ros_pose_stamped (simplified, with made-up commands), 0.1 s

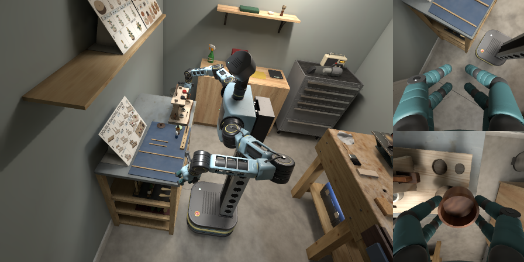R 386 -663 101, 3 -5 -100, 6 -100 6, 51, tips 19 -34 130, 19 34 131, -19 34 131, -19 -34 131. L 263 418 343, 24 -26 -93, -87 -48 -9, 21, tips 19 18 131, 19 -19 131, -19 -19 131, -19 18 131. Base. Camera 240 979 1155, 0 -74 -67, -99 -10 11
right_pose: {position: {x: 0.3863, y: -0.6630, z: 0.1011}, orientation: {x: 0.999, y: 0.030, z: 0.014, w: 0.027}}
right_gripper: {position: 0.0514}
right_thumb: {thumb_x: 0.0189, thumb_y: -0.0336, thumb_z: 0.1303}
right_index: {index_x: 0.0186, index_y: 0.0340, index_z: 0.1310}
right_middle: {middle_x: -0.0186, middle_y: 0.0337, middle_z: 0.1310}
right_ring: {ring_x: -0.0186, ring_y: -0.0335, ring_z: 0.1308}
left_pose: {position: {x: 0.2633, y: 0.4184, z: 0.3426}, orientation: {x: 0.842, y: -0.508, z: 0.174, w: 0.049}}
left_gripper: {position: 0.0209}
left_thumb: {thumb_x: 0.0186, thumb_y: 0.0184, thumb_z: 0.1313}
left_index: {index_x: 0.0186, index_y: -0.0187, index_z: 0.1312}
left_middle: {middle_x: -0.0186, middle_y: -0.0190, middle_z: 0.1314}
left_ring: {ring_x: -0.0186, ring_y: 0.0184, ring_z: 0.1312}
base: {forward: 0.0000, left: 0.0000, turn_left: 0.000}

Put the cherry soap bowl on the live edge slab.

right_pose: {position: {x: 0.3788, y: -0.6422, z: 0.0723}, orientation: {x: 1.000, y: -0.005, z: -0.006, w: 0.000}}
right_gripper: {position: 0.0365}
right_thumb: {thumb_x: 0.0182, thumb_y: -0.0194, thumb_z: 0.1274}
right_index: {index_x: 0.0186, index_y: 0.0101, index_z: 0.1250}
right_middle: {middle_x: -0.0186, middle_y: 0.0096, middle_z: 0.1250}
right_ring: {ring_x: -0.0186, ring_y: -0.0104, ring_z: 0.1248}
left_pose: {position: {x: 0.2635, y: 0.4184, z: 0.3425}, orientation: {x: 0.842, y: -0.508, z: 0.174, w: 0.050}}
left_gripper: {position: 0.0212}
left_thumb: {thumb_x: 0.0186, thumb_y: 0.0188, thumb_z: 0.1316}
left_index: {index_x: 0.0186, index_y: -0.0187, index_z: 0.1315}
left_middle: {middle_x: -0.0186, middle_y: -0.0190, middle_z: 0.1313}
left_ring: {ring_x: -0.0186, ring_y: 0.0182, ring_z: 0.1311}
